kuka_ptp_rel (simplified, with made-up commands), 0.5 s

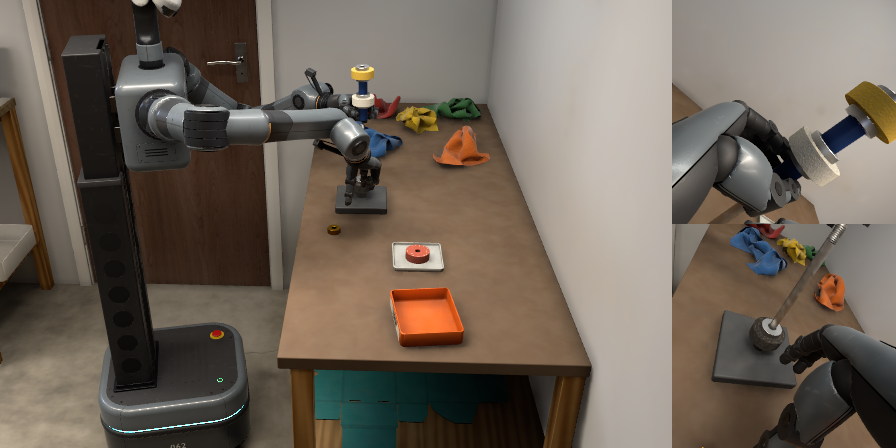R joints 79 95 -84 112 123 -44 -27, 548 -280 96, -7 7 -100, 65 76 1, 90, tips 16 -7 123, 28 99 125, 6 100 125, -13 40 67. L joints 39 19 -28 100 -139 30 -90, 581 -159 264, 9 -100 0, -100 -9 0, 17, tips 16 -31 123, 25 -64 124, 6 -65 124, -14 -42 56. Torso joints 610. Camera 189 -1934 934, 16 86 -48, 98 -18 0

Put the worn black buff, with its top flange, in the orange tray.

R: PTP_REL {A1 1.42, A2 -22.27, A3 3.85, A4 -29.84, A5 13.24, A6 -12.95, A7 1.66}
R: GRIP(95.0)
R: SET_index({index_x -0.1, index_y 3.4, index_z -0.8})
R: SET_middle({middle_x 0.0, middle_y -0.4, middle_z -1.0})
L: PTP_REL {A1 -4.50, A2 -0.13, A3 5.54, A4 7.38, A5 -7.09, A6 5.91, A7 3.89}
L: GRIP(2.5)
